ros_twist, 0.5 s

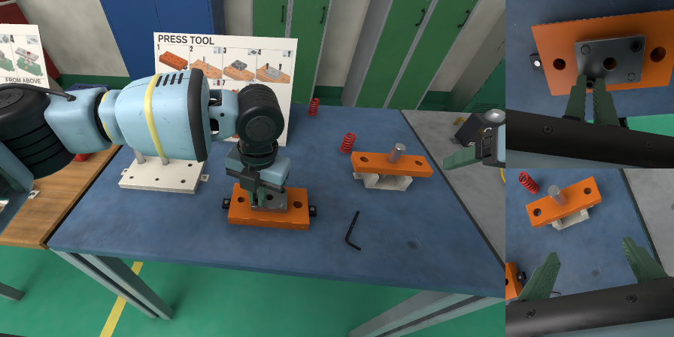R 489 -326 201, 54 -7 -84, -13 -99 0, 80. L 488 35 65, 1 -1 -100, -30 -95 0, 11. Base. Head 7 46. Camera 196 10 457, 69 8 -72, 12 -99 0

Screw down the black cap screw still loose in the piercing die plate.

right_twist: {linear: {x: 0.000, y: 0.000, z: 0.000}, angular: {x: 0.00, y: 0.00, z: 0.00}}
right_gripper: {position: 0.080}
left_twist: {linear: {x: 0.001, y: 0.000, z: 0.000}, angular: {x: 0.00, y: 0.00, z: -0.64}}
left_gripper: {position: 0.000}
cmd_vel: {linear: {x: 0.000, y: 0.000}, angular: {z: 0.000}}
head: {pan: 0.00, tilt: 0.00}
